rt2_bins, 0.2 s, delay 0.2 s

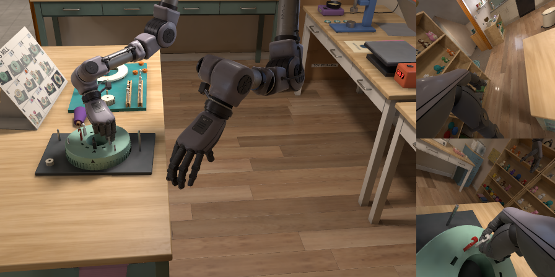R 480 -123 91, 1 8 -100, 12 99 8, 0, tips 14 38 124, 21 53 126, 5 44 63, -12 43 56, -28 40 51. L 592 424 327, 0 0 -100, -100 0 0, 96, tips 15 12 123, 26 -105 124, 5 -106 125, -16 -106 122, -40 -102 103. Base. Camera 1149 1031 947, -59 -59 -55, -72 69 3

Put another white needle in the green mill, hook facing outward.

0 128 128 128 128 128 128 255 127 124 130 128 133 130 128 128 128 128 128 128 128 128 128 128 128 128 128 128 128 0 128 128 128 128 128 128 128 128 128 128 128 128 128 128 128 128 128 128
